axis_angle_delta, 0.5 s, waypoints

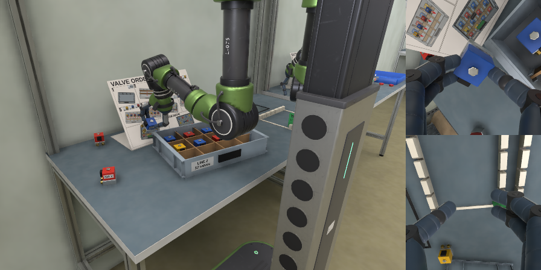R 287 -513 152, 0 0 -100, -100 0 0, 44, tips 0 -31 146, 12 30 147, -12 30 147. L 471 210 137, 60 3 -80, -73 -37 -57, 34, tips 0 26 145, 12 -23 147, -12 -26 146. Base. Camera -367 733 512, 66 -63 -41, -69 -73 1

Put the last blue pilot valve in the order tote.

right position: 0.0 0.0 0.0; gripper: 4.3; thumb: 0.0 0.1 0.0; index: 0.0 0.0 0.0; middle: 0.0 -0.1 0.0
left position: -12.7 -9.0 0.5; rotation: -0.47 0.51 0.72 46.4; gripper: 1.9; thumb: 0.0 -1.5 -0.5; index: 0.0 1.5 -0.5; middle: 0.0 1.1 -0.3
base: 0.0 0.0 0.0
